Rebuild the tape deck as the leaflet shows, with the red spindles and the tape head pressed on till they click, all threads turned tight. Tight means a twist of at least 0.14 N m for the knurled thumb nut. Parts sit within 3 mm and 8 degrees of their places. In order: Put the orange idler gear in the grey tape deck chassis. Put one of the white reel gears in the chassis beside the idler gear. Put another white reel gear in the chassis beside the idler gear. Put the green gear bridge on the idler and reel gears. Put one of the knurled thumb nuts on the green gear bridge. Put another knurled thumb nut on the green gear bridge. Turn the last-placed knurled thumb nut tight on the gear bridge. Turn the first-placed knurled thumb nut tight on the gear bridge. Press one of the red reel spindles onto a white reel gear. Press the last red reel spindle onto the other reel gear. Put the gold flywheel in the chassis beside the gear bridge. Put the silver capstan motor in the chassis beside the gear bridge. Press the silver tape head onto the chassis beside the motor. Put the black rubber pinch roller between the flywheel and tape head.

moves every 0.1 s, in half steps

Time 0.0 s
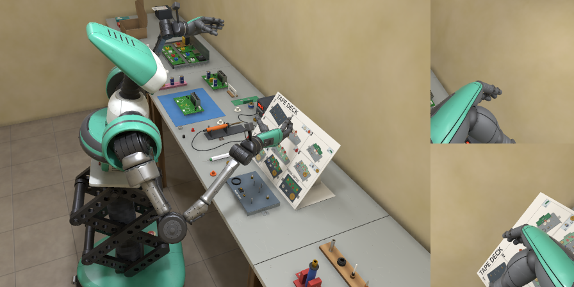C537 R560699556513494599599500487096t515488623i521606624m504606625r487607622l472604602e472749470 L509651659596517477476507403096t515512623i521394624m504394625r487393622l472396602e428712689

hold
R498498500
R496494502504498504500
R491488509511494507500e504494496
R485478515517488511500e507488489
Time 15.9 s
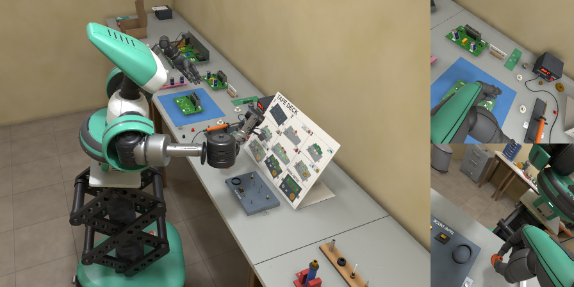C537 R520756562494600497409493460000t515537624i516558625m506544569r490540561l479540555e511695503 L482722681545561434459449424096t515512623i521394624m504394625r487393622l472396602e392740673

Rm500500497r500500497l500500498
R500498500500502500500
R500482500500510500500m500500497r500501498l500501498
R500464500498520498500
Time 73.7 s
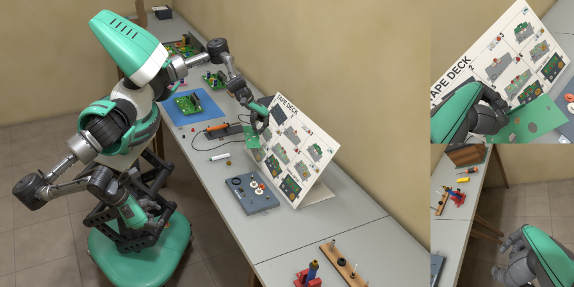C537 R464723459554561558529551419015t515526624i515568625m507544574r490541566l478539559e361722483 L550728576494599491401493492000t515459624i524446625m507446625r490457556l478459551e512680663

L517538394500474502500e535498372
L515540396500476502500e525508373
L515550402500478502500e515518378
L514560412498478500500e507526393
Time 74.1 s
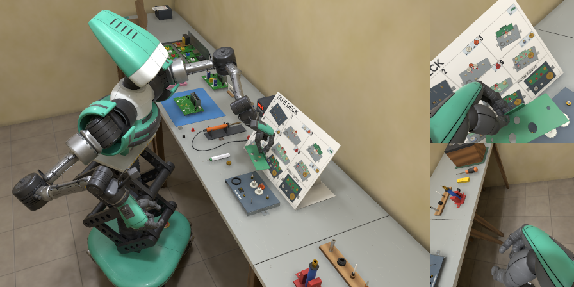C537 R464723459554561558529551419015t515526624i515568625m507544574r490541566l478539559e361722483 L553737555493599491404491474000t515459624i524446625m507446625r490457556l478459551e518681637

L510572433498482500500
L506576457498486500500
L504570482498492500500
L502554496
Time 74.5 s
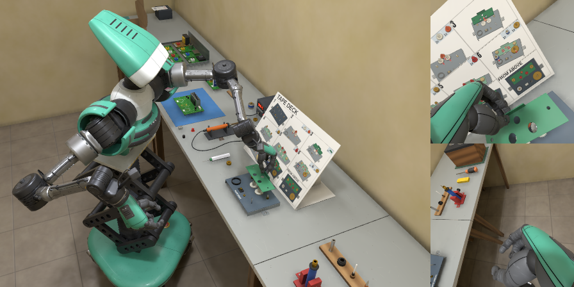C537 R464723459554561558529551419015t515526624i515568625m507544574r490541566l478539559e361722483 L554752544493599490407490464000t515459624i524446625m507446625r490457556l478459551e518689624

L500530500
L500510500500500500500
hold
L500498502
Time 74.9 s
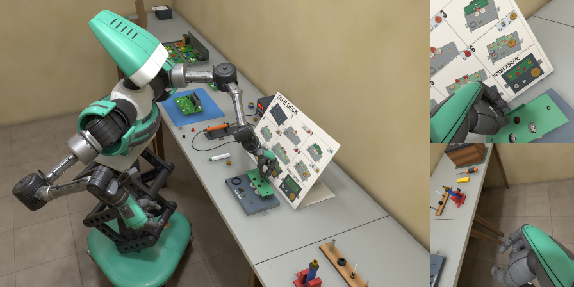C537 R464723459554561558529551419015t515526624i515568625m507544574r490541566l478539559e361722483 L555756544493599490407490464000t515459624i524446625m507446625r490457556l478459551e518691623

hold
L498502502500494500500
L498504500498490502500
L498506498
